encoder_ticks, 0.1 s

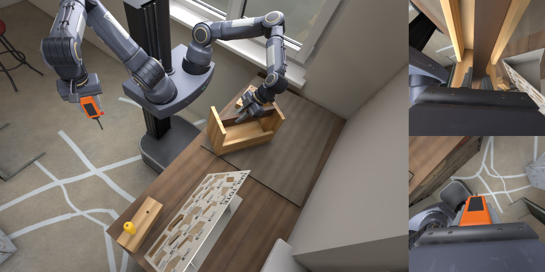R joints 4 -35 -34 102 -36 96 -11, 92 -492 356, -3 1 -100, -52 -86 1, 42. L joints 8 62 53 79 -31 70 105, 456 -70 190, -31 -46 -83, 83 -55 -1, 18. Torso joints 590. Base. Camera 647 -676 970, -26 47 -84, 79 61 9
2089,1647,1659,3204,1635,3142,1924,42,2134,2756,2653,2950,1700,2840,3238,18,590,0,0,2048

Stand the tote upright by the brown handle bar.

2089,1648,1660,3203,1635,3143,1925,32,2134,2755,2653,2951,1700,2841,3238,38,590,0,0,2048
